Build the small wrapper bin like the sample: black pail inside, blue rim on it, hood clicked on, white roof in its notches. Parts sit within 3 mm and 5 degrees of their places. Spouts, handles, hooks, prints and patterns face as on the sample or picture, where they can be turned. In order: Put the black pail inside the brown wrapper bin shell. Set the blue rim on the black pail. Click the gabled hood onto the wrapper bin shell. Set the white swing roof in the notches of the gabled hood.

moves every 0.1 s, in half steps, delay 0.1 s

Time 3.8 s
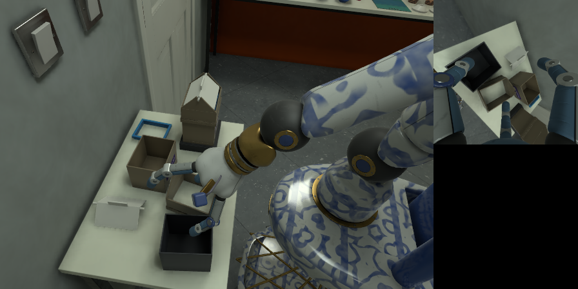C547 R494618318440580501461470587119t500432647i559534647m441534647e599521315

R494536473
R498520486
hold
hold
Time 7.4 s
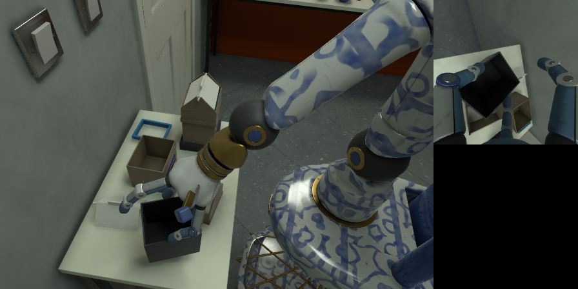C547 R484617312442579482438471573099t500449647i559534647m455530648e584518333

R475454538498466502500m506492500
R476458548499464504500
R477466557499462504500
R480472559498462502500
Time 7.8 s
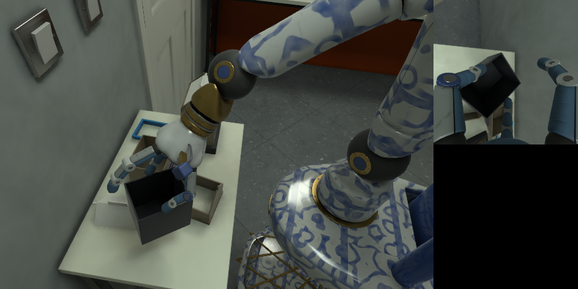C547 R479607320447578466421471555098t500454647i559534647m453533648e583517339

R482478563498464502500
R486484564498464502500
R487488566498462502500
R487492566498462502500
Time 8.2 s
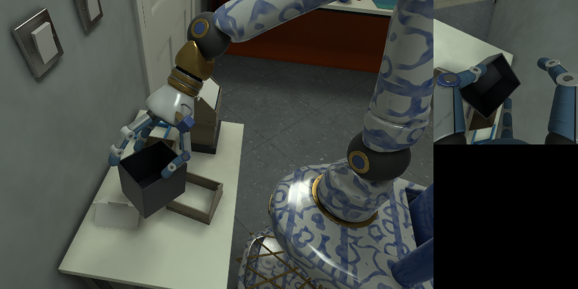C547 R476603333458576451410470531098t500454647i559534647m452533648e577520354

R487496568498464502500e465536587
R489500568498464502500
R489504572498464502500
R487508572498464502500
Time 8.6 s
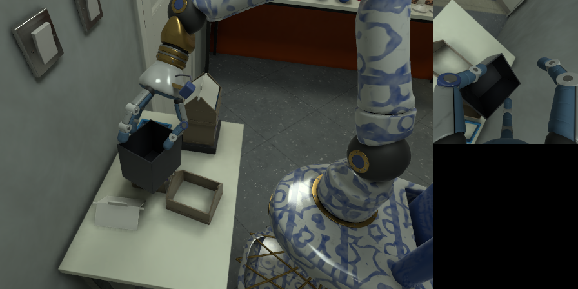C547 R474602347472575440405469505098t500454647i559534647m452533648e569527373

R487512570498466502500
R490516562500472502500
R492516547500480502500
R496514529500486502500
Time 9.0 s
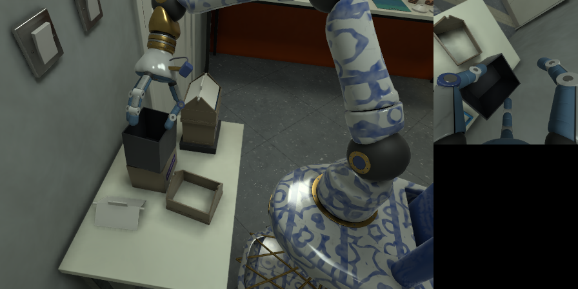C547 R472605361486574434407467483098t500454647i559534647m452533648e559539386

R498512514
R499504504500498500500
R500500500
hold
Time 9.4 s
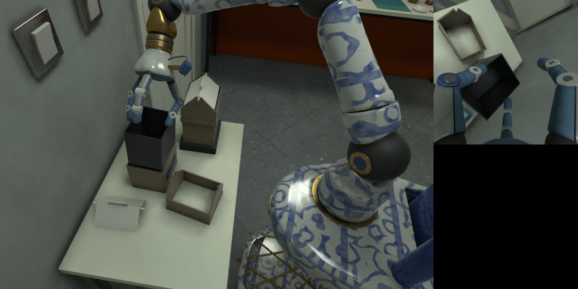C547 R471607364489574433408467479098t500454647i559534647m452533648e556543389

hold
R500498500
hold
hold
R494498503500498498500
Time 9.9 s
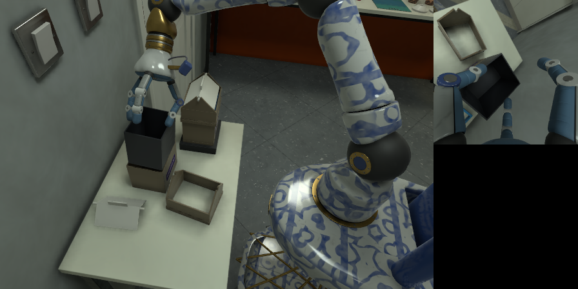C547 R471607364489574433408467479098t500454647i559534647m452533648e556543389

R486498504499498494500
R486500504499498494500
R490502503499498496500
R494504503
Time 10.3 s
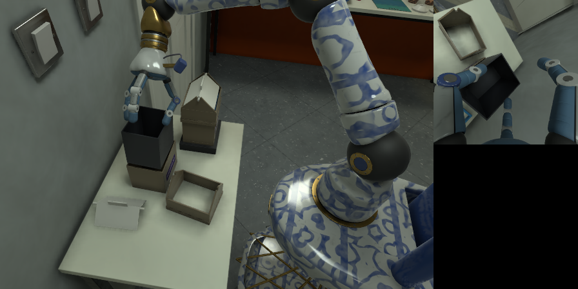C547 R469607365492574433407470478098t500454647i559534647m452533648e552546389

R498506502
R503510506
R504514512
R501518508
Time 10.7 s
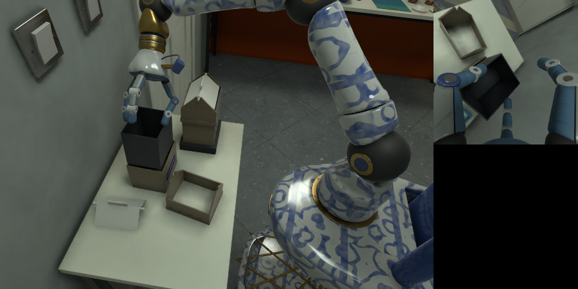C547 R469609366493574433407470477098t500454647i559534647m452533648e551547390

R499520504m506487501
R498516502m502485501
Rm497484501
Rt500513498m495484501
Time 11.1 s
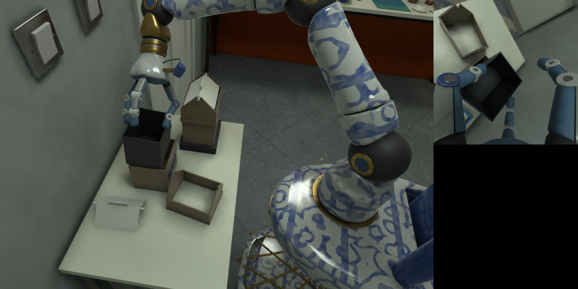C547 R469611366493573432407470477096t500454647i559534647m460536648e551548390

Rt500514497m494484500
R497506506m493484500
R497494506
R497484504
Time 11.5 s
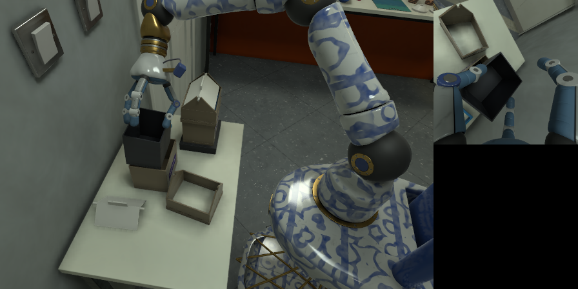C547 R469611366493573433407470477096t500455647i559534647m458537647e551548390

R498480502
R502480502m500485501
R502486500m506487501
Rt500510498m512489501
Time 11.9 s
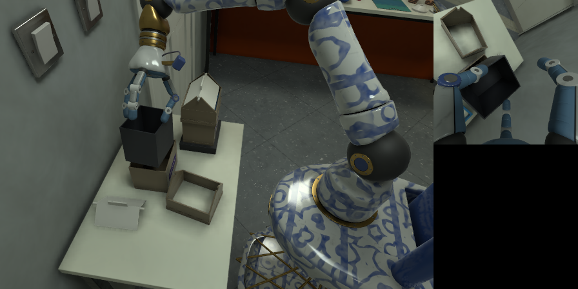C547 R469607367493574433407470477100t500457646i559534647m446532648e551547390

Rm516489500
Rt500509498m517489500
Rt500508498
hold
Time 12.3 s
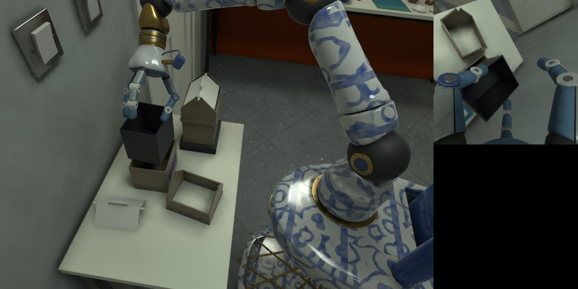C547 R469606367493574433407470477099t500456646i559534647m449534647e551546389

hold
R504500499500494500500
R506502497500488500500
R507502495500486500500
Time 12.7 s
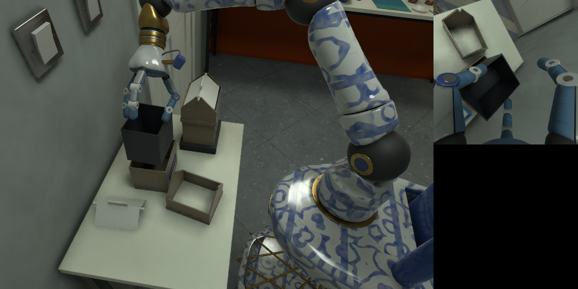C547 R470606366495574432408470475099t500455646i559534647m451534648e551547389

R506502497500490500500
R504504499
R502508502
R501514508
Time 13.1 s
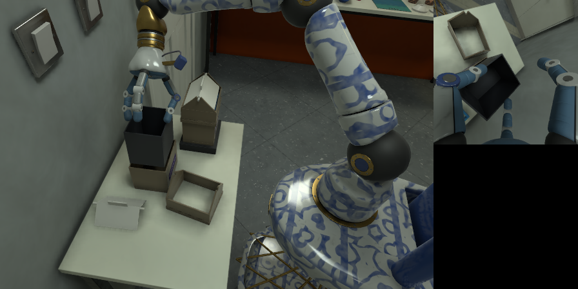C547 R471607366499574432410470469099t500455646i559534647m451534648e549548390

R502520512
R501520508
R500518500
R500512498
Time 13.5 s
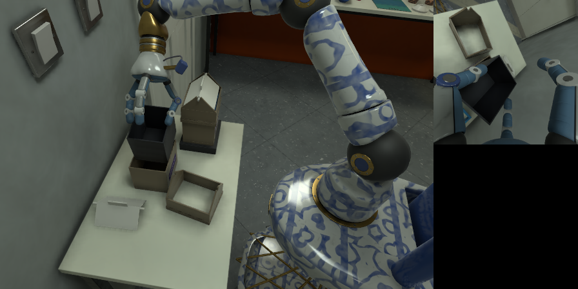C547 R471611367499573432410470469098t500456646i559534647m451534648e549550391

hold
Rt500508499m511485500
R501506504500498502500t500506499
Rm509484500
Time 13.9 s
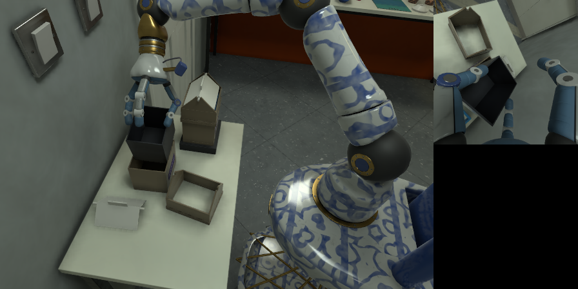C547 R471611367499574432409471469098t500457646i559534647m452537647e549550391

hold
hold
hold
hold
